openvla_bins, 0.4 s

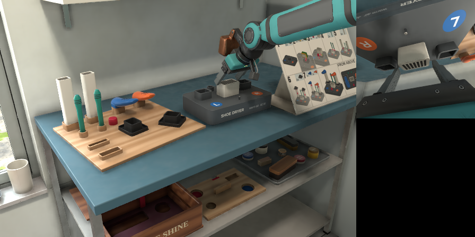R 178 -142 1147, -31 48 82, -86 24 -46, 83. Camera 471, -3 -91 -41

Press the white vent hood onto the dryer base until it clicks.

128 126 127 128 128 128 103
